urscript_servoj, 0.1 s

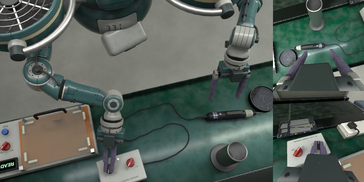R joints 83 19 -103 86 -147 79 -79, 521 -129 80, 72 -27 -64, -35 -94 0, 9. L joints 77 73 -69 109 80 -80 26, 392 301 135, 37 -6 -93, -17 -99 0, 80. Torso joints 460. Camera 636 -65 937, -38 9 -92, 24 97 0
servoj([1.4516, 0.3381, -1.7970, 1.4960, -2.5695, 1.3750, -1.3755]) # right
rq_move(227) # right
servoj([1.3499, 1.2661, -1.2008, 1.8968, 1.3922, -1.3930, 0.4476]) # left
rq_move(0) # left
set_torso([0.460])

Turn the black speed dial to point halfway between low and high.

servoj([1.4724, 0.4548, -1.8197, 1.6061, -2.5907, 1.2335, -1.4704]) # right
rq_move(235) # right
servoj([1.3500, 1.2658, -1.2010, 1.8970, 1.3909, -1.3937, 0.4483]) # left
